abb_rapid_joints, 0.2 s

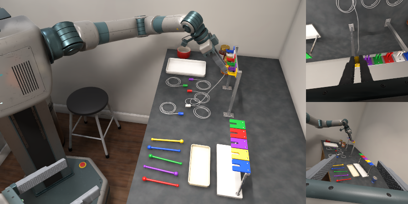R joints 55 23 -27 91 -66 75 -57, 629 -6 403, -12 98 -14, 97 15 19, 128. L joints -41 71 63 109 -124 83 -141, 444 789 277, 47 42 -77, -67 75 0, 15. Torso joints 732. Camera 999 -80 941, -58 47 -67, 63 77 0
T_ROB_R: MoveAbsJ [55.2,22.9,-27.1,90.9,-65.7,75.3,-56.7], vmax, fine, tool0;
T_ROB_R: g_MoveTo 128.0;
T_ROB_L: MoveAbsJ [-41.1,70.7,62.7,108.5,-124.1,82.8,-140.7], vmax, fine, tool0;
T_ROB_L: g_MoveTo 14.6;
Set_torso [732.2];

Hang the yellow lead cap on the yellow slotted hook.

T_ROB_L: MoveAbsJ [-40.9,71.7,61.6,107.4,-124.0,81.8,-140.2], vmax, fine, tool0;
T_ROB_L: g_MoveTo 0.0;
